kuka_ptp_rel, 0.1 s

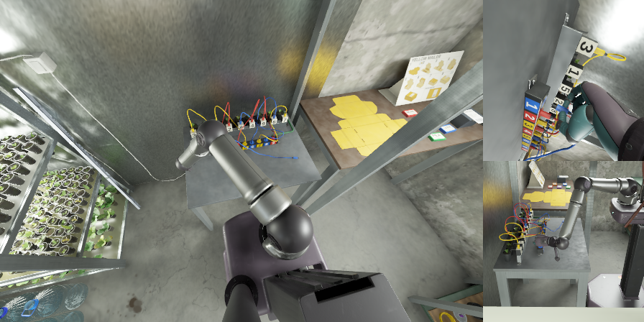R joints -26 82 19 68 72 -83 -113, 628 157 79, 17 -93 -32, 98 18 0, 0, tips 19 36 106, 19 57 108, 6 46 62, -10 44 55, -22 42 50. Torso joints 746. Base. Head -12 58. Camera 10 141 856, 52 -12 -85, -21 -98 0

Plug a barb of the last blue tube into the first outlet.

PTP_REL {A1 -0.08, A2 0.25, A3 -0.01, A4 -0.33, A5 0.00, A6 0.02, A7 -0.06}
GRIP(0.0)
SET_thumb({thumb_x 0.2, thumb_y -1.2, thumb_z 1.0})
SET_index({index_x 0.0, index_y 1.0, index_z 1.0})
SET_ring({ring_x -0.1, ring_y -0.8, ring_z 1.6})
